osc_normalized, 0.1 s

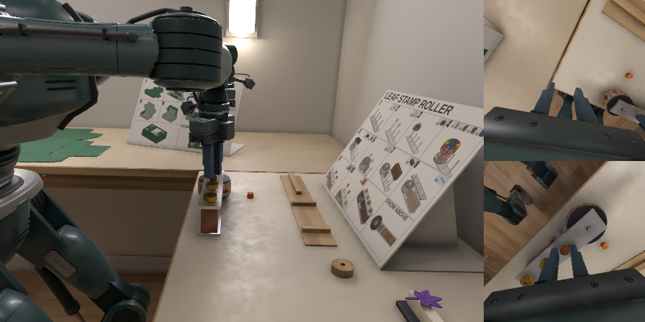R 384 63 87, 1 -1 -100, 51 86 0, 22. L 401 310 130, 1 -1 -100, 21 -98 1, 36. Base. Camera 410 -676 328, 5 96 -28, 100 -4 3

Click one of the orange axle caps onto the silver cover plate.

[0.000, -0.001, 0.014, 0.000, 0.000, 0.000, 0.61, 0.000, 0.000, 0.000, 0.000, 0.000, 0.000, 0.35, 0.000, 0.000, 0.000]
